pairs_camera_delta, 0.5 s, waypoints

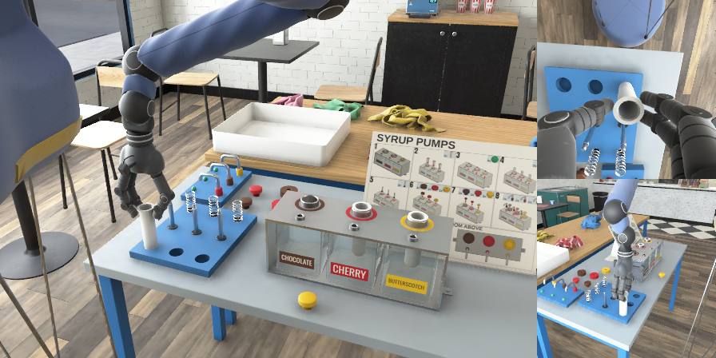R -300 75 1218, -2 90 44, -93 -19 33, 36, tips 0 -30 176, 15 29 178, -15 28 178. Base. Camera 727, -2 -90 -44

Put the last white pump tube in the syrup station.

position x=+0 y=+0 z=+0 grip=-10 thumb thumb_x=+0 thumb_y=+3 thumb_z=+0 index index_x=+0 index_y=-8 index_z=+0 middle middle_x=+0 middle_y=-2 middle_z=+0 | base forward=+0 left=+0 turn_left=+0.0
